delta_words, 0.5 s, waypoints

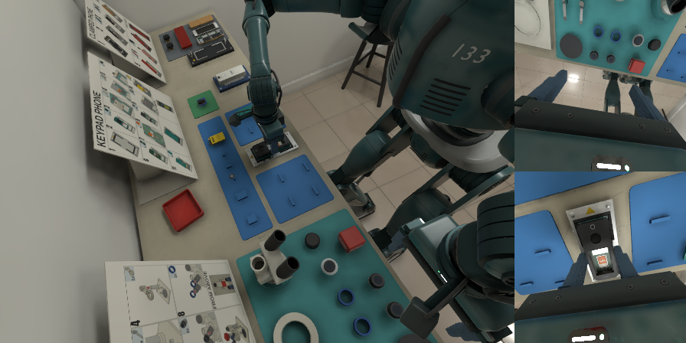R -57 629 492, -2 100 3, -39 -4 92, 47. L 176 435 61, 0 100 0, -38 0 93, 110. Base. Camera 665, -13 84 53, 99 15 0

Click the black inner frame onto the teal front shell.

R down 6 tipaway 0 close 4 L right 0 B500500500
